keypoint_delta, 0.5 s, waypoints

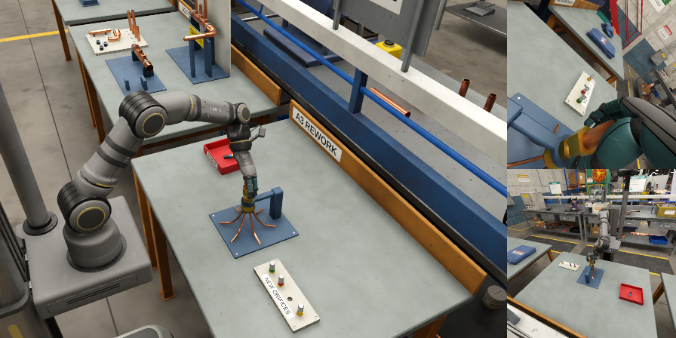R 11 861 977, 0 100 0, 27 1 -96, 41, tips 13 12 104, 20 66 106, 5 66 106. Base. Camera 1024, 2 63 78, 100 -3 0

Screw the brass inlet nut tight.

R499500500450499447549499553t499499500i500502500m500502500 B500500500
